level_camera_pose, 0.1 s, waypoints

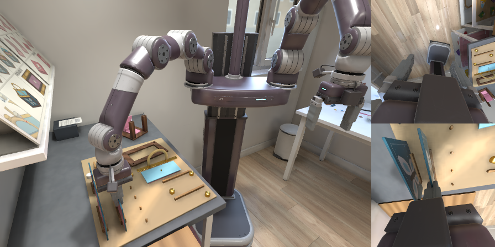R -202 484 428, 0 100 -1, 85 0 52, 3. L 417 254 501, 0 100 0, -100 0 -1, 94. Base. Camera 578, 1 45 89, 100 -1 0
R450621357500600499585500552003 L604563375500600500400500499094 B500500500

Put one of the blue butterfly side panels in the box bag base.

R449610357500600499585500552000
